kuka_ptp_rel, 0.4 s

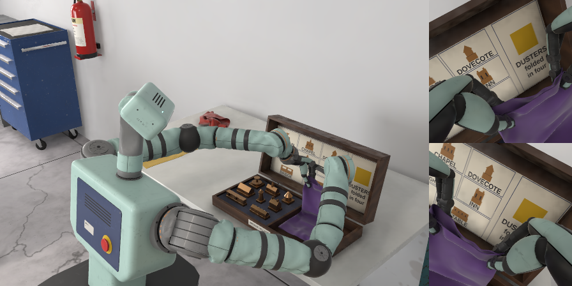R joints 61 48 -21 84 83 -88 61, 658 -225 136, 3 35 -94, 100 1 3, 0, tips 13 33 105, 18 42 105, 7 42 106. L joints 101 15 -70 54 78 -68 93, 658 -130 135, 3 -34 -94, -100 0 -3, 0, tips 12 -30 105, 18 -42 105, 2 -40 105. Torso joints 201. Base. Camera -468 -975 953, 58 69 -43, 76 -65 -3

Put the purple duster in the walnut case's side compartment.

R: PTP_REL {A1 -5.58, A2 -1.10, A3 0.93, A4 3.23, A5 -8.01, A6 8.22, A7 -2.99}
L: PTP_REL {A1 -2.94, A2 0.48, A3 -3.12, A4 4.01, A5 -10.20, A6 4.36, A7 5.59}
